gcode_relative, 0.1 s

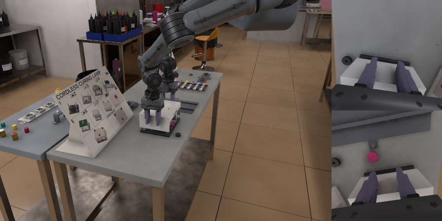R 328 -205 79, 0 -1 -100, -90 43 0, 41. L 422 -6 79, 0 1 -100, 90 -43 0, 41. Base. Camera 503 1125 693, -11 -89 -44, -99 12 0

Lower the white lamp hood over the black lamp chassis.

T1 G91 G1 X-0.2 Y0.1 Z-0.8 A0.0 B0.0 C0.0 S40.4
T2 G91 G1 X-0.2 Y0.1 Z-1.3 A0.0 B0.0 C0.0 S40.0
